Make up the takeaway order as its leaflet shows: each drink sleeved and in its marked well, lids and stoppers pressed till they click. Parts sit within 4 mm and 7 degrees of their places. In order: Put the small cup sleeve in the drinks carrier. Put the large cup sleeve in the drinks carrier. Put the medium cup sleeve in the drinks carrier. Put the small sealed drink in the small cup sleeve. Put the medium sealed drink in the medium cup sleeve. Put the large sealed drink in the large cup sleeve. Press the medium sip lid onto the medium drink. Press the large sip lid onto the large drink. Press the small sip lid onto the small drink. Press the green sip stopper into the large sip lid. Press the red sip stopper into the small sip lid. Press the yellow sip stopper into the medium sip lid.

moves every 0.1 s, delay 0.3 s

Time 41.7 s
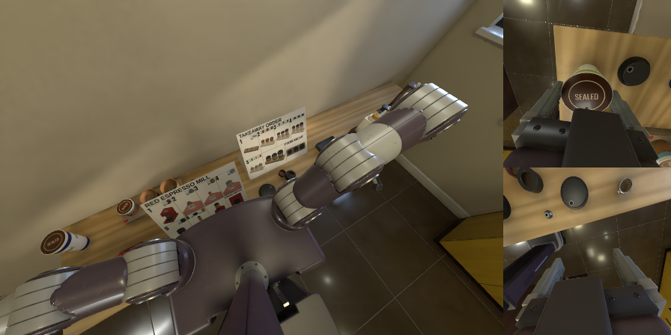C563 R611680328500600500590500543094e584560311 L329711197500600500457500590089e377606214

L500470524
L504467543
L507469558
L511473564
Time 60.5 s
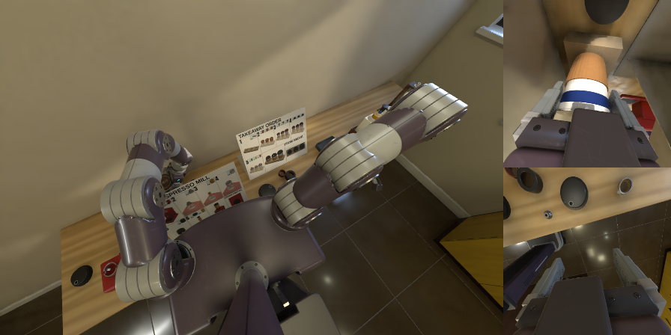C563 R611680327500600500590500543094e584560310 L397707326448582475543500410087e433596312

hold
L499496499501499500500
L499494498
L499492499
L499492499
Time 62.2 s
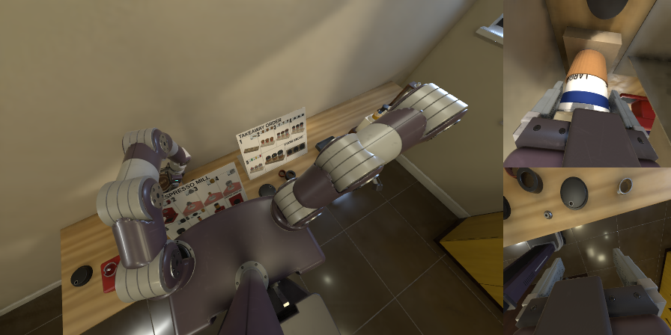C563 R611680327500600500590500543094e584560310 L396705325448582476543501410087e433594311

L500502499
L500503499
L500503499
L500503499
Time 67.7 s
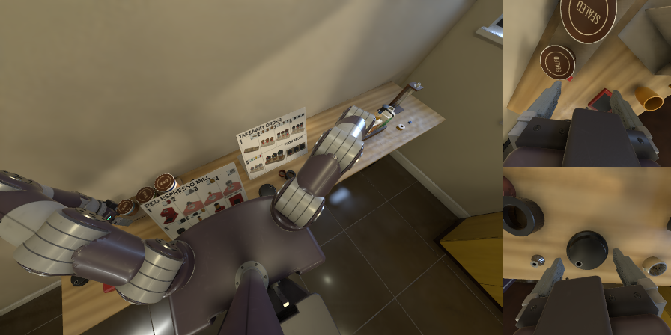C563 R592723355500600500570500571094e580599339 L358696282500600501586500449094e386576269

R503510497
R502513498
R501513499
R500513499
R500511499
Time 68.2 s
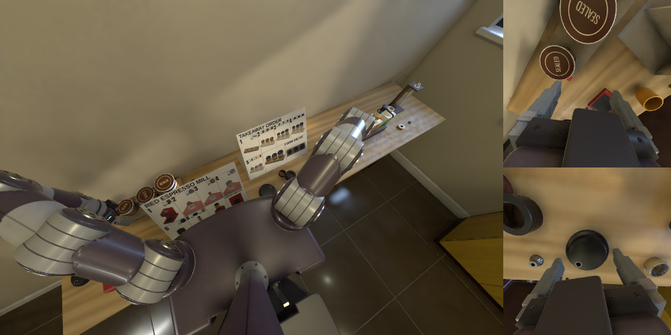C563 R593726355500600500570500572094e581602339 L358696283500600501586500449094e386576269

R500506499
hold
hold
R500500499500500500481
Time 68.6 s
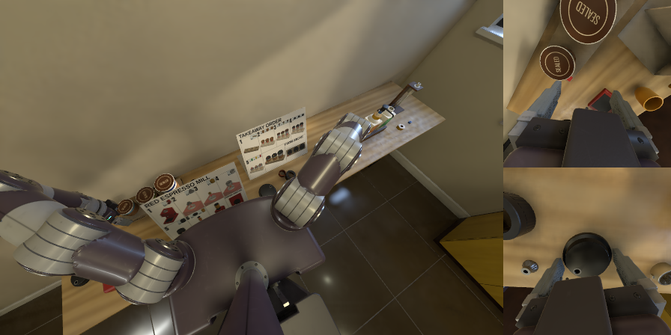C563 R593731355500600500570500572094e581607339 L358696282500600501586500449094e386576269

hold
hold
hold
hold
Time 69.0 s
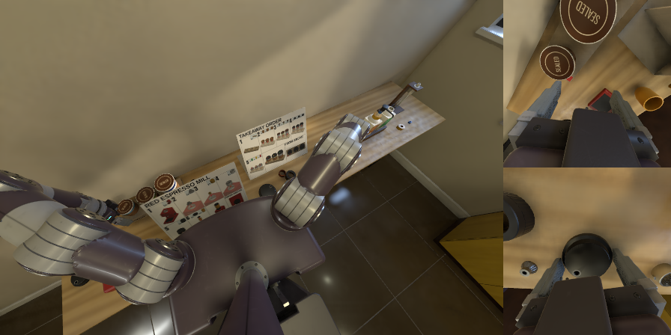C563 R593731355500600500570500571078e581607339 L358697283500600501586500449094e386576269

hold
R500491499
R499480501501499500500
R491467509500496500500
R480460518500494500500
R472461525500493501500
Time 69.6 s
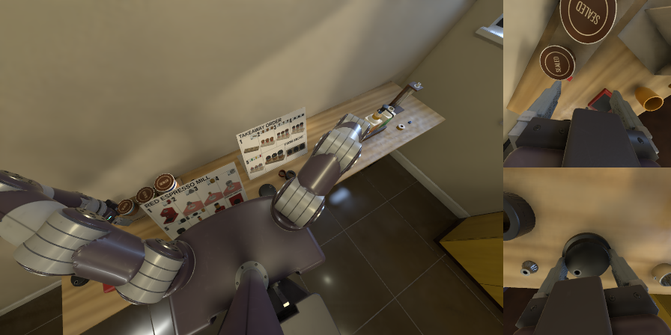C563 R593729355500600500570500572079e581603339 L358696282500600501586500449094e386576269

R471468527499494501500
R477477522499495501500
R485486514500497501500
R493493506
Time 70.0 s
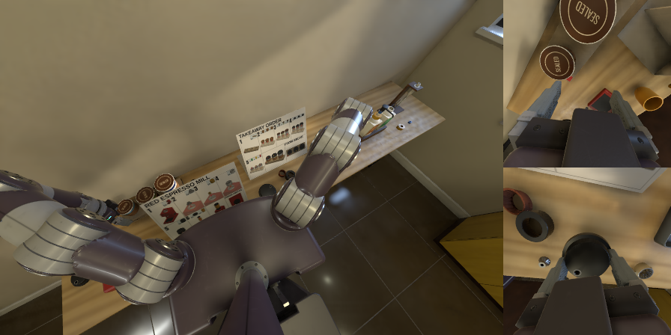C563 R584714363501600500564499577079e571590343 L358697283500600501586500449094e386576269

R497497501
R499499500
hold
hold
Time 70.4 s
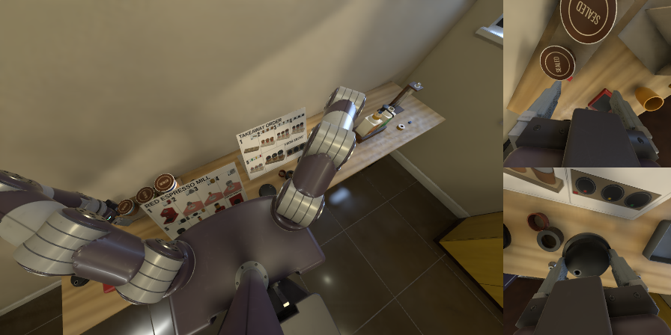C563 R579709368500600500561500579079e568587344 L359696282500600501586500449094e386575269

hold
B499502500
B498510499
B495520497
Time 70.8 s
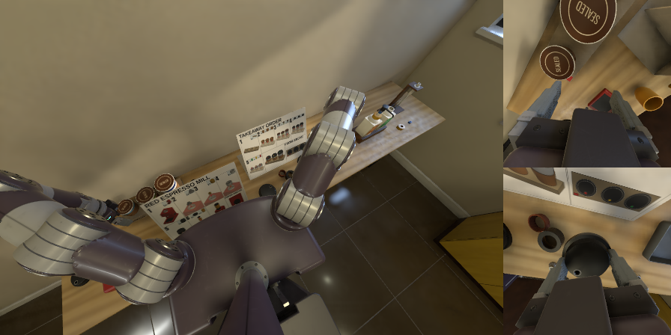C563 R578709368500600500561500579079e567587345 L358697282500600501586500449094e386576269

B492531495
B490541495
B488550494
B486557493
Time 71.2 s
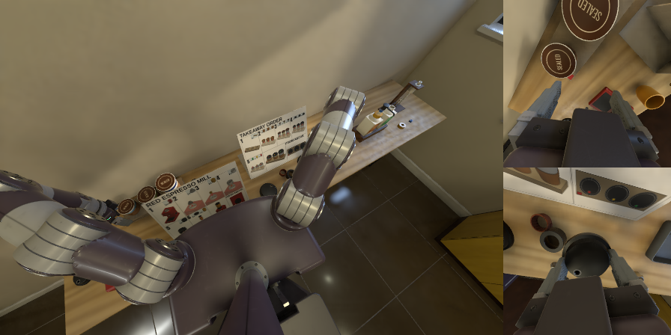C563 R577710367500600500561501579079e566586343 L357696281500600501586500449094e384576267

B485562491
B484566491
B483567491
B484567491
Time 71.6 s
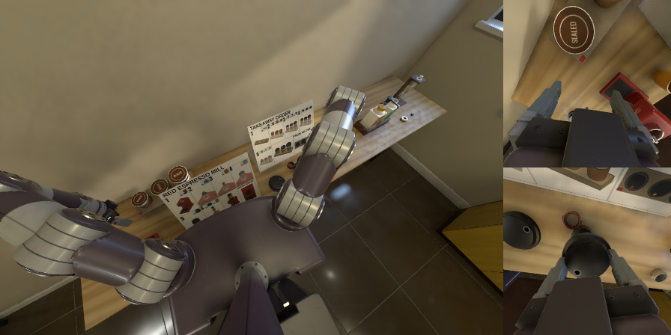C563 R578709368500600500561500579079e565587342 L358696282500600501586500449094e383576267

B485565492
B485561492
B486554493
B488547494
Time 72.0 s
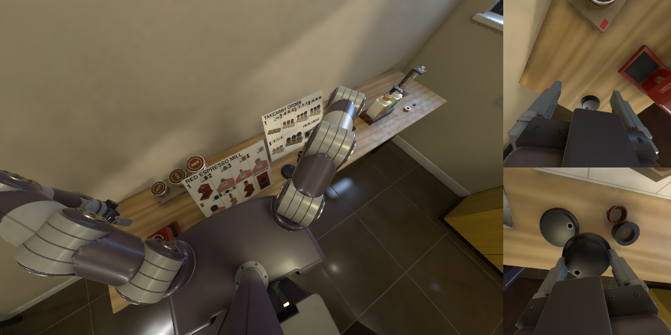C563 R578709368500600500561500579079e568587345 L359696283500600501586500449094e386576269

B491539495
B493529496
B496518497
hold
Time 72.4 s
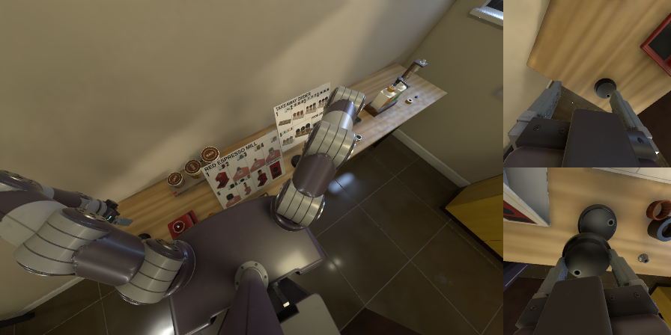C563 R579709369500600500561500579079e567587344 L359697283501600501586500449094e386576269

hold
hold
hold
hold
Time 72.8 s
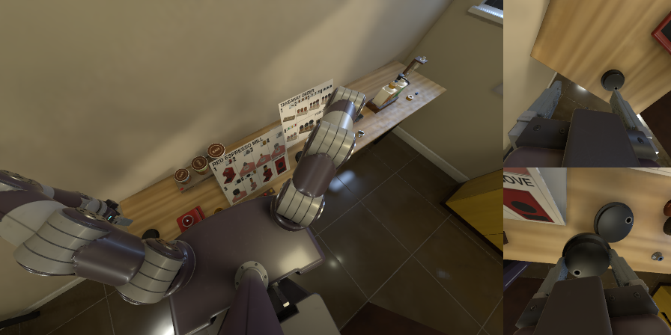C563 R579709368500600500561500579079e568587345 L359697283500600501586500449094e387575270

R498496498
R497488498500499500500
R494478498500497500500
R484464495500495500500
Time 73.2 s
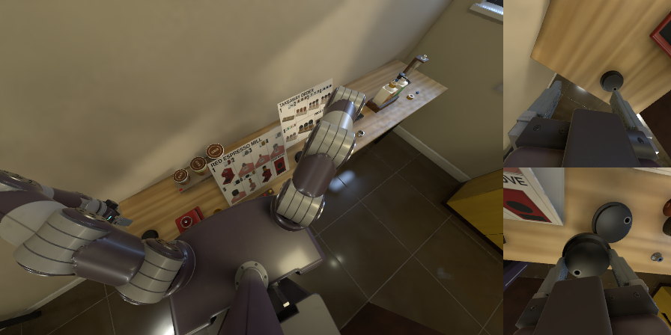C563 R578709368500600500561500579079e567586344 L358696282500600501586500449094e386576269

R472455492500493500500
R459451490500492500500
R450453489500491500500
R444457490500491501500
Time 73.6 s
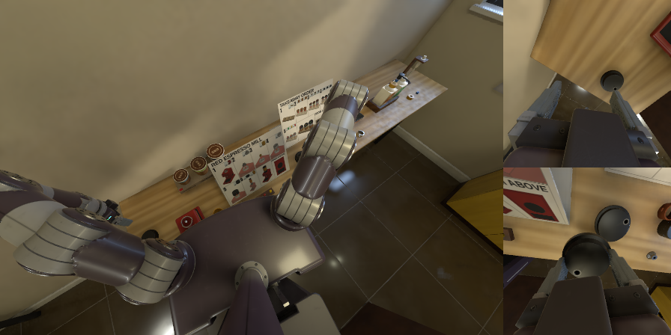C563 R573698366501600501557499582079e561573341 L358696282500600501586500449094e386576269

R442462492500492501500
R441465493499492501500
R439467493499492501500
R436471494499493502500
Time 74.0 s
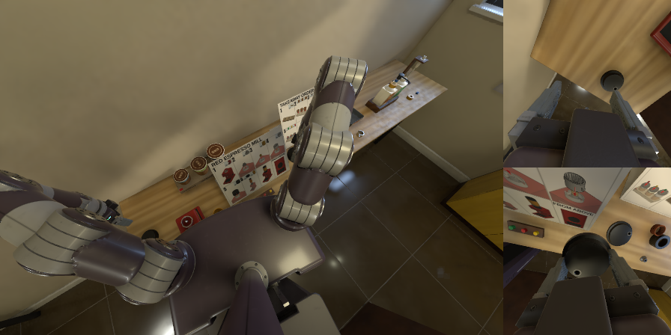C563 R553679363502600502546498589079e545556333 L359697282500600501586500449094e386576269

R435474495500493502500
R434477496500493502500
R433480497499493501500
R432484499499494501500
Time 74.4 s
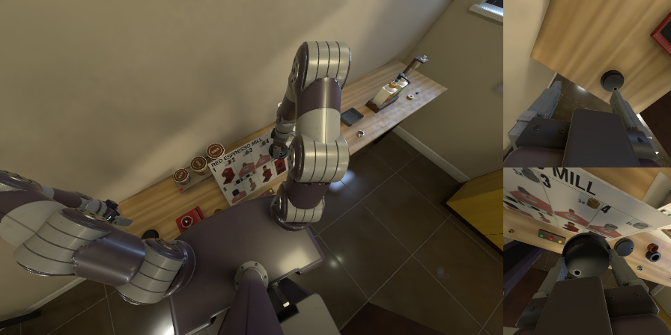C563 R527666359502600502537498593079e529547323 L359697282500600501586500449094e386576269

R431488499499494502500
R431492499499494502500
R430496500500494502500
R430503500500495502500
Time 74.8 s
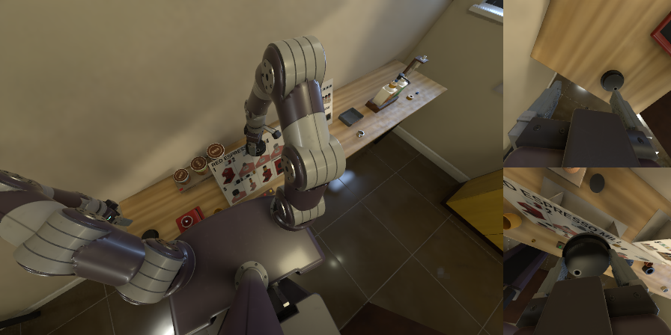C563 R500659358502600502528497596079e516546319 L359697283500600501586500449094e386576269

R430509500500495502500
R432515500500495501500
R434521499500495501500
R437528498500495502500
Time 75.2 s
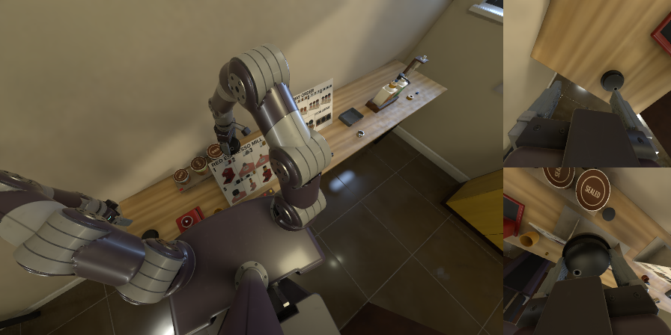C563 R471659357502600502520498598079e500553320 L359697282500600501586500449094e387575269

R440535497500496502500
R445542496500496502500
R451547495500496502500
R460550494500497502500
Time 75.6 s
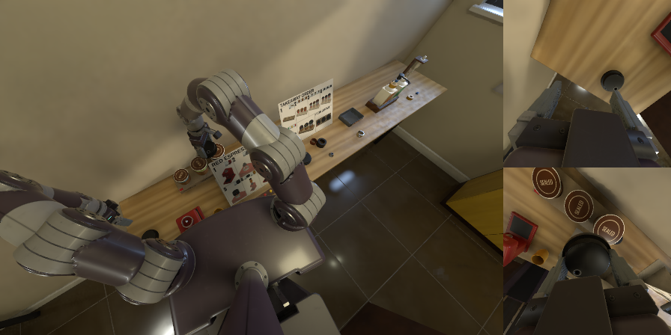C563 R444668356502600501513499599079e483569322 L359697282500600501586500449094e387575269

R469550494500497502500
R482539496
R492527497
R498513498
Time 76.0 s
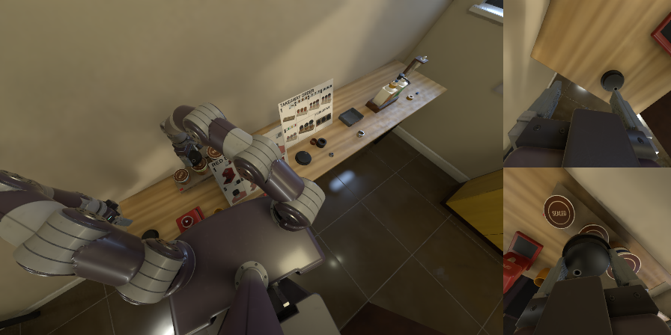C563 R423691353502600500508500600079e471593322 L359697282500600501586500449094e387575269

hold
R501499500500499500500
hold
R501500500500500500500
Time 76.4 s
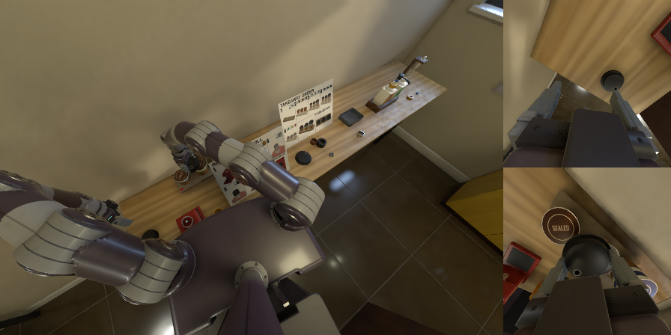C563 R421698352500600500507500600079e470600322 L359697282500600501586500449094e387575269

R503500500
R511500505
R519500511
R522505513
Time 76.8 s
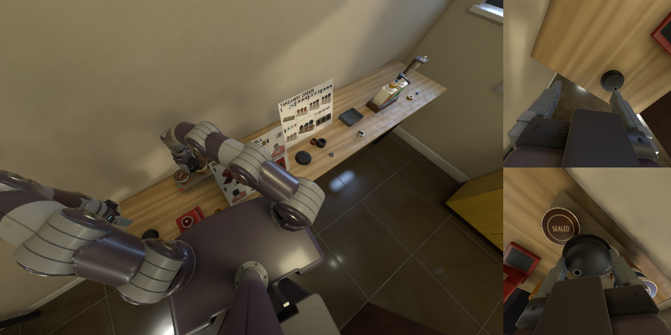C563 R421698352501600500506500600079e470601322 L359697282500600501586500449094e387575269

R520510511
R512512506
R505512502
R502512499
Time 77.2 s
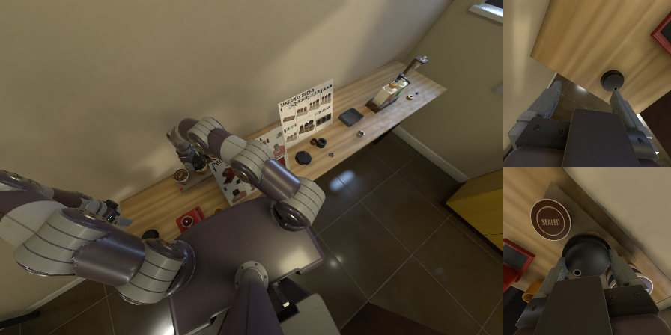C563 R427700357500600500506500600079e473599326 L359697282500600501586500449094e387575269

R501510499
R502508499
hold
hold
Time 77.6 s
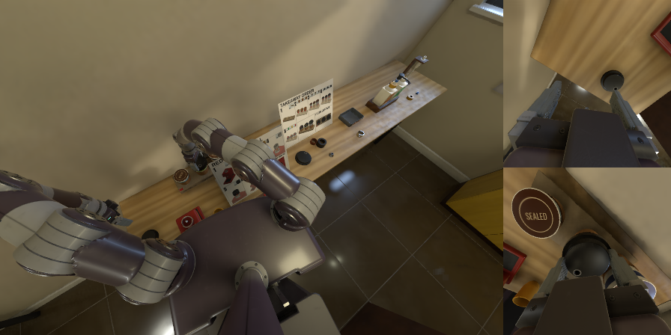C563 R429704358501600500506500600079e473603327 L359697282500600501586500449094e387575269

R501504499
R502501499500500500514
R502500499500500500513
R502500499
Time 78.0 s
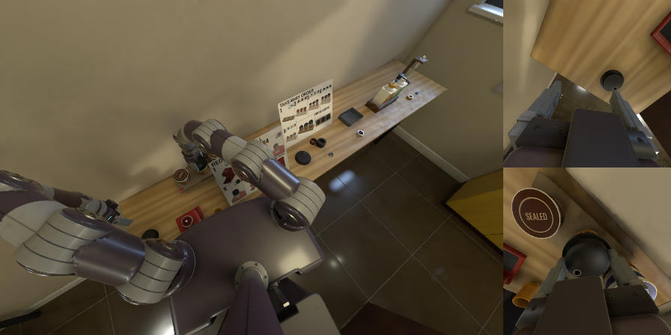C563 R428704359500600500506500600079e472603328 L359697283500600501586500449094e386576270

hold
hold
hold
R501498499
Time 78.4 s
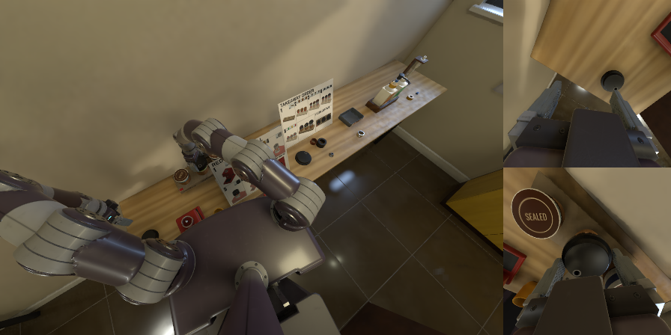C563 R429704358500600500506500600092e473602327 L359697282500600501586500449094e387575269

R501490499
R502478499
R507464500499502501500
R514453502499504501500
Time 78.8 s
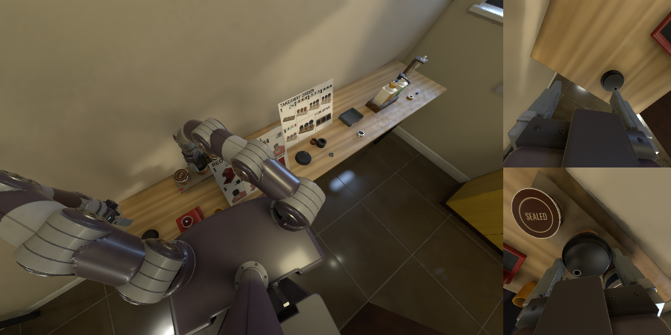C563 R429703358501600500506500600092e473601327 L359697282500600501586500449094e387575269

R527449505499505502500
R540450507498506502500
R550455508498506502500
R556461508498506501500
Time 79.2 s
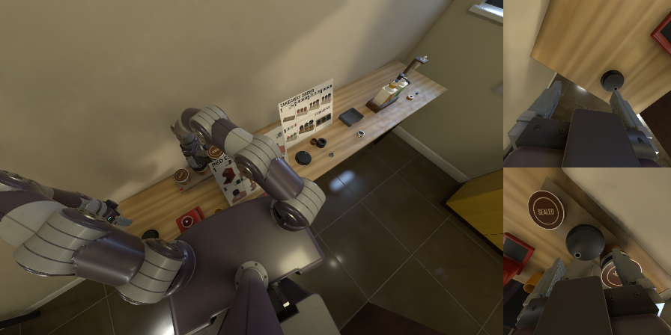C563 R434686359498600499511501599092e478584327 L359697282501600501586500449094e387575269

R560468507498506500500
R562473506498506500500
R564478506498506500500
R566482506498506500500
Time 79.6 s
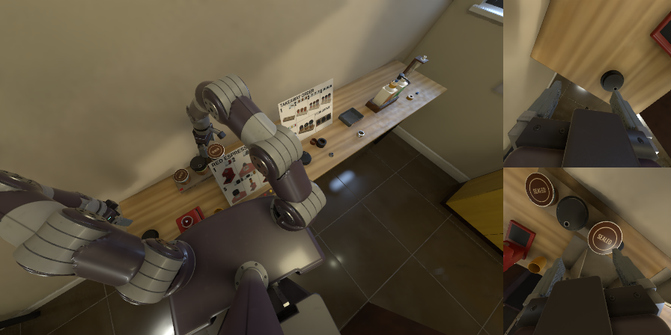C563 R456670363495600497520504598092e493565327 L359697282500600501586500449094e387575269

R567486506498506500500
R568489505499506499500
R569493505499506499500
R569497504499506499500
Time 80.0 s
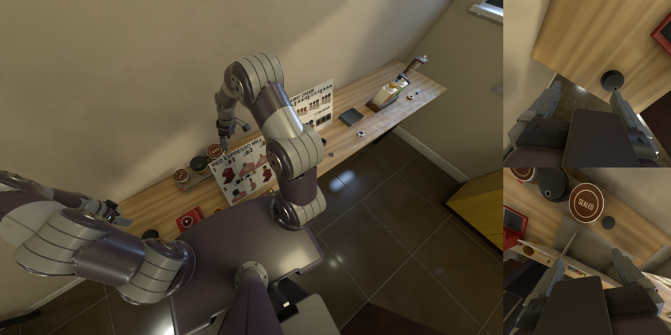C563 R482662367493600495528506596092e510554327 L359697282500600501586500449094e387575269

R569501505499506499500
R568505505500506498500
R568510506500506498500
R567514506500505498500
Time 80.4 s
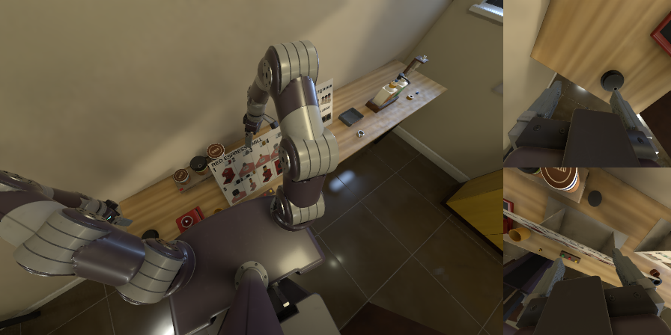C563 R509660370492600495536508593092e525551328 L359697282500600501586500449094e386576269

R566518507500505498500
R565522507500506498500
R563527508500506498500
R560532509501506498500
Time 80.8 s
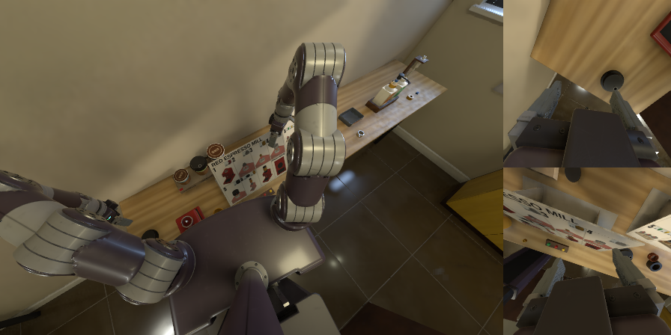C563 R539667374493600495544508590092e538554333 L359697282500600501586500449094e386576269

R556538510501505497500
R552542511501505497500
R547547511502506497500
R542551512502506497500
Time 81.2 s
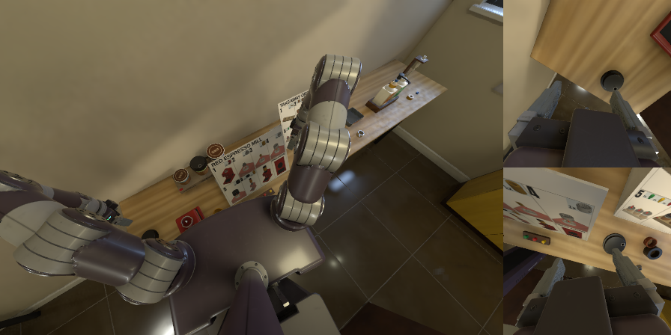C563 R560679378494600495550507586092e552566341 L359696282500600501586500449094e386576269

R536555512502505497500
R529558511502505497500
R521557509503505497500
R514552506503504497500
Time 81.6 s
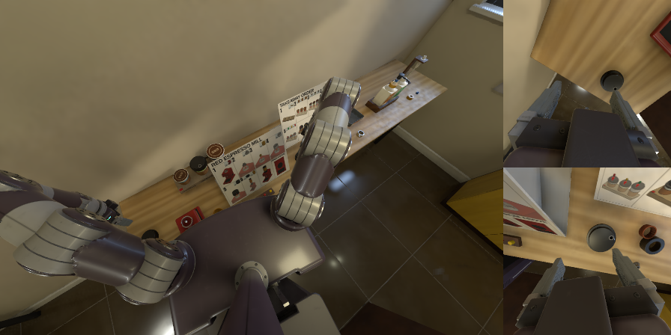C563 R578703384496600497557505582092e564587348 L358696282500600501586500449094e386576269

R508539503503503497500
R503526500502502498500
R501512500
hold
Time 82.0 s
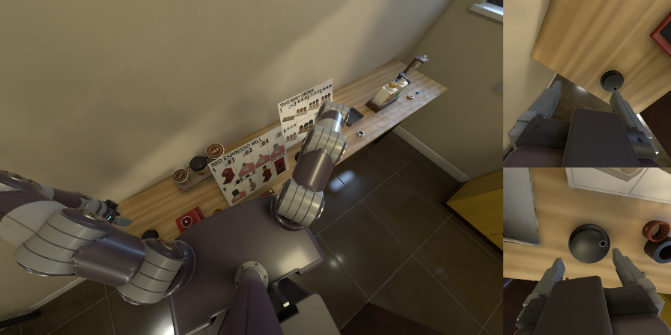C563 R583722387499600499561502579092e567607350 L358696282500600501586500449094e386575269

hold
hold
R500505500
R499512501
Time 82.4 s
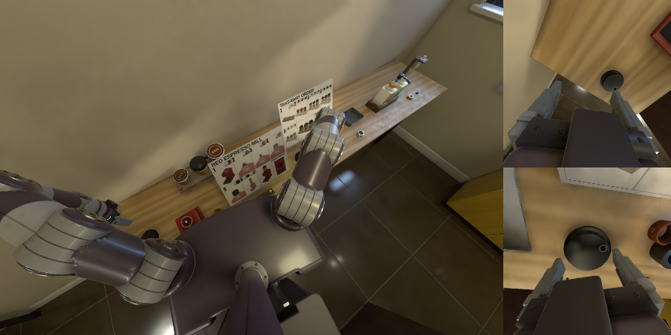C563 R583725387500600500562500578092e567610350 L359696282500600501586500449094e386576269

R499516501
R500515500
R500510499
hold
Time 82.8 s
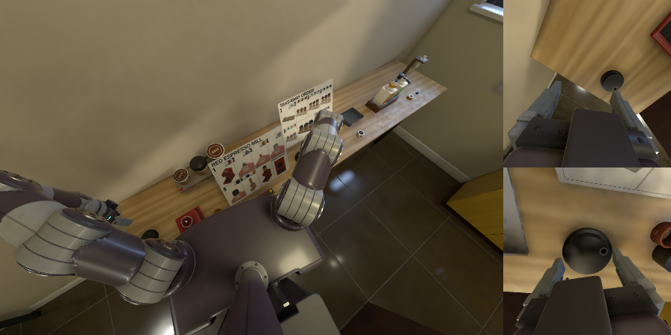C563 R583729388500600500562501578092e567615350 L359696282500600501586500449094e386576269

hold
hold
R500500499500500500491
hold
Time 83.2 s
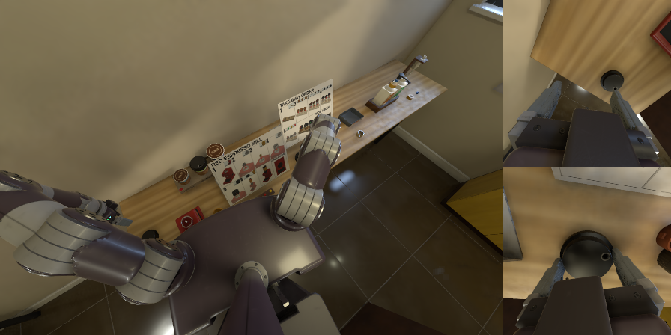C563 R583732388500600500562500578092e567618350 L359697282500600501586500449094e386576269

hold
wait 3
R500491499500502500500
R500478498500505500500
R497461497500510499500
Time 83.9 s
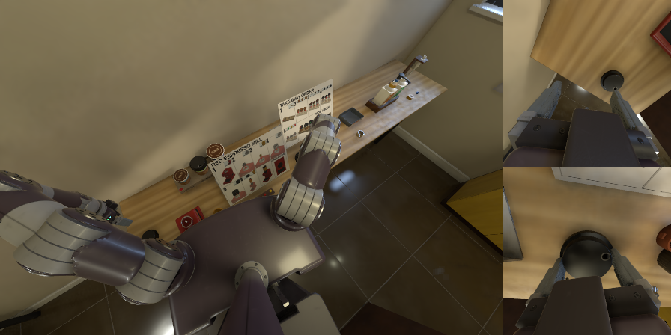C563 R583732388500600500562500578086e567618350 L359697282500600501586500449094e386576269

R493449493500516500500
R486441490500521500500
R480438487499523500500
R473439485499523500500
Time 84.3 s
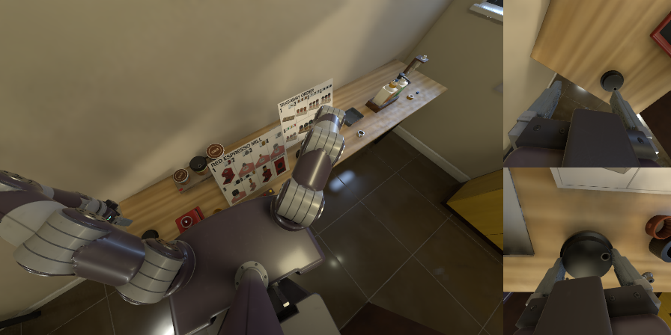C563 R581715386501600501575498566086e566602350 L358696282500600501586500449094e386576269

R468442484499523501500
R463446485499523501500
R459450486499523501500
R454453489499523501500
